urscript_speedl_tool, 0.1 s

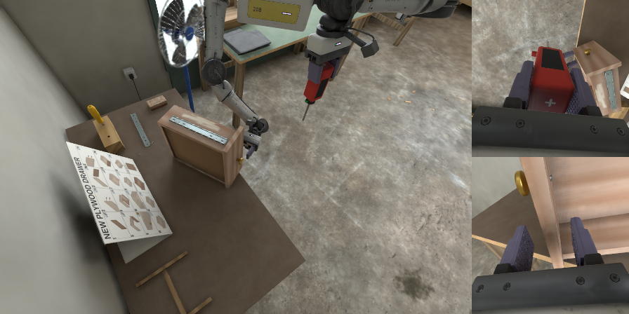R 70 819 539, -48 0 -88, -87 5 48, 50. L 251 365 501, 13 98 -15, -89 4 -46, 42. Base. Camera 1700, 4 85 53, 100 -5 0

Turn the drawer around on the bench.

speedl(in_tool([0.001, -0.002, 0.076, 0.00, 0.00, 0.00]), a=5) # right
rq_move(121) # right
speedl(in_tool([0.000, 0.000, 0.000, 0.00, 0.00, 0.00]), a=5) # left
rq_move(168) # left
set_base([0.000, 0.000, 0.00])
